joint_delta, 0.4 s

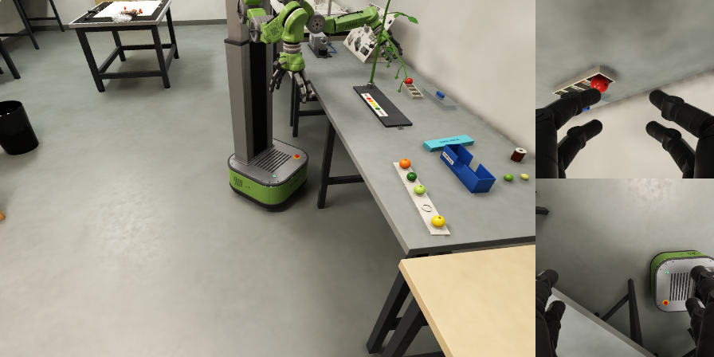R joints 33 -17 82 50 114 155 -96, 426 -420 974, 0 0 -100, -100 4 0, 126, tips 18 -74 147, 18 74 147, -18 74 147, -18 -74 147. L joints 46 -20 56 64 60 -82 -119, 527 455 897, 72 -5 -69, 6 100 0, 47, tips 18 31 146, 18 -32 147, -18 -31 147, -18 31 146. Torso joints 740. Base. Camera 1023 -1334 1456, -47 61 -63, 80 61 -1

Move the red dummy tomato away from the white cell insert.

Ri500500500m500500500r500500500 L461596430425557525400499t500500500i500500500m500500500r500500500 B500500500
